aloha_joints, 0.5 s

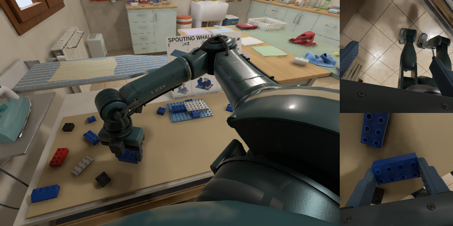R joints 90 45 -102 122 -97 80 -47, 369 -155 885, 1 -1 -100, -82 -57 0, 62. L joints -6 121 33 126 -51 90 -133, 301 282 1125, 0 0 -100, 0 -100 0, 110. Torso joints 378. Base. Head -45 43. Camera 88 -58 1312, 52 -52 -68, -71 -71 0
[-0.104, 2.106, 0.575, 2.198, -0.886, 1.578, -2.324, 1.00, 1.571, 0.793, -1.786, 2.128, -1.697, 1.394, -0.826, 0.57, 0.378, 0.000, 0.000, 0.000, -0.787, 0.743]

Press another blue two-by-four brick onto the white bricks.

[-0.104, 2.106, 0.575, 2.198, -0.886, 1.578, -2.324, 1.00, 1.635, 1.118, -1.786, 2.122, -1.634, 1.418, -0.812, 0.47, 0.378, 0.000, 0.000, 0.000, -0.786, 0.743]
